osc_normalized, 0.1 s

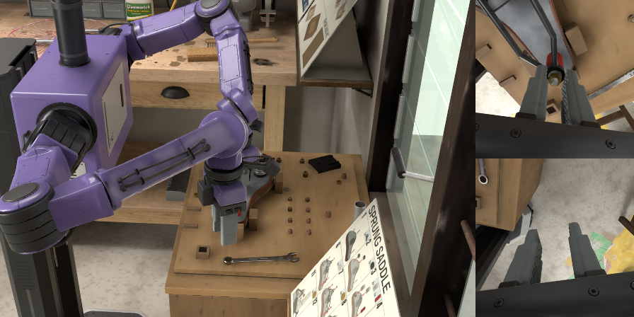R 409 -351 1038, 0 0 -100, 42 -91 0, 34. L 413 -51 926, 0 0 -100, 77 -64 0, 20. Base. Camera 490 -1301 1793, -5 85 -53, 100 6 1

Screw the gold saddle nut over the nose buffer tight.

[0.000, 0.000, 0.000, 0.000, 0.000, 0.000, 0.28, 0.000, 0.002, 0.000, 0.002, -0.002, 0.208, 0.57, 0.000, 0.000, 0.000]
